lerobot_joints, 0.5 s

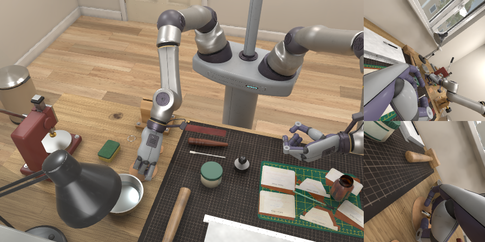R joints -12 63 76 -100 26 64, 761 -96 -4, 21 -35 -91, 92 38 7, 9, tips 17 30 112, 25 76 114, 5 36 98, -11 30 87. L joints 34 44 85 -118 -79 138, 561 291 169, -26 -96 -9, -96 24 17, 6, tips 17 -31 113, 25 -71 115, 6 -36 98, -11 -31 88. Camera 1287 338 900, -62 -33 -71, -45 89 -2
{"right_j1.pos": -12.1, "right_j2.pos": 63.1, "right_j3.pos": 75.9, "right_j4.pos": -100.0, "right_j5.pos": 25.8, "right_j6.pos": 63.9, "right_grip.pos": 9, "right_thumb_x.pos": 16.9, "right_thumb_y.pos": 30.3, "right_thumb_z.pos": 112.5, "right_index_x.pos": 25.4, "right_index_y.pos": 75.7, "right_index_z.pos": 113.9, "right_middle_x.pos": 5.5, "right_middle_y.pos": 35.9, "right_middle_z.pos": 98.1, "right_ring_x.pos": -10.9, "right_ring_y.pos": 30.3, "right_ring_z.pos": 87.4, "left_j1.pos": 33.9, "left_j2.pos": 43.8, "left_j3.pos": 84.5, "left_j4.pos": -117.7, "left_j5.pos": -79.4, "left_j6.pos": 138.3, "left_grip.pos": 6, "left_thumb_x.pos": 16.9, "left_thumb_y.pos": -30.8, "left_thumb_z.pos": 112.9, "left_index_x.pos": 25.0, "left_index_y.pos": -71.5, "left_index_z.pos": 114.5, "left_middle_x.pos": 5.5, "left_middle_y.pos": -36.0, "left_middle_z.pos": 97.9, "left_ring_x.pos": -10.9, "left_ring_y.pos": -30.6, "left_ring_z.pos": 88.2}

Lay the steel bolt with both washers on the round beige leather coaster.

{"right_j1.pos": -15.1, "right_j2.pos": 58.4, "right_j3.pos": 77.5, "right_j4.pos": -91.1, "right_j5.pos": 27.6, "right_j6.pos": 56.3, "right_grip.pos": 7, "right_thumb_x.pos": 16.9, "right_thumb_y.pos": 30.1, "right_thumb_z.pos": 112.5, "right_index_x.pos": 24.8, "right_index_y.pos": 72.0, "right_index_z.pos": 114.3, "right_middle_x.pos": 5.5, "right_middle_y.pos": 36.0, "right_middle_z.pos": 97.6, "right_ring_x.pos": -10.9, "right_ring_y.pos": 30.3, "right_ring_z.pos": 88.0, "left_j1.pos": 33.9, "left_j2.pos": 43.8, "left_j3.pos": 84.5, "left_j4.pos": -117.7, "left_j5.pos": -79.4, "left_j6.pos": 138.3, "left_grip.pos": 6, "left_thumb_x.pos": 16.8, "left_thumb_y.pos": -30.9, "left_thumb_z.pos": 112.7, "left_index_x.pos": 25.0, "left_index_y.pos": -72.2, "left_index_z.pos": 114.6, "left_middle_x.pos": 5.5, "left_middle_y.pos": -36.1, "left_middle_z.pos": 97.3, "left_ring_x.pos": -10.9, "left_ring_y.pos": -30.7, "left_ring_z.pos": 87.8}
